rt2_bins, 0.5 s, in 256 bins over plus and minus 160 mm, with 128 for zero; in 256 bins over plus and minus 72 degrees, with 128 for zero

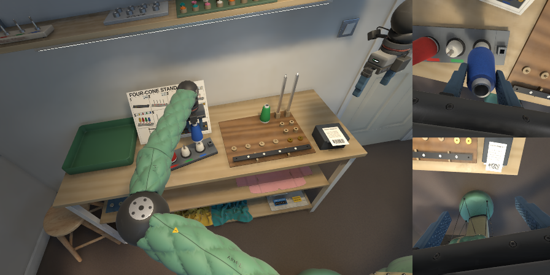R 579 -212 424, 0 0 -100, 0 -100 0, 110. L 923 316 185, 0 0 -100, -22 -98 0, 46. Base. Camera 271 464 855, 64 -19 -75, -39 -91 -11

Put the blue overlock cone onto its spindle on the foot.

0 128 128 128 128 128 128 0 127 127 118 128 128 128 170 128 128 128
